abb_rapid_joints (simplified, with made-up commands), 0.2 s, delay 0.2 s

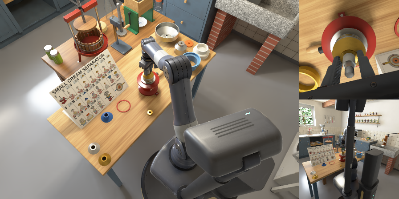R joints 28 42 68 1 70 -28, 527 -247 178, 1 1 -100, 1 100 1, 33. Torso joints 481. Base. Camera 17 348 1155, 33 -39 -86, -76 -65 1
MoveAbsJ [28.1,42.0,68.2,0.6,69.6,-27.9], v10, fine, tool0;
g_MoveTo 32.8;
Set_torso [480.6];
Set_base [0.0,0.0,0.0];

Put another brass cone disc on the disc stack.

MoveAbsJ [28.1,42.2,68.4,0.6,69.2,-27.9], v10, fine, tool0;
g_MoveTo 45.8;
Set_base [0.1,-0.2,0.0];
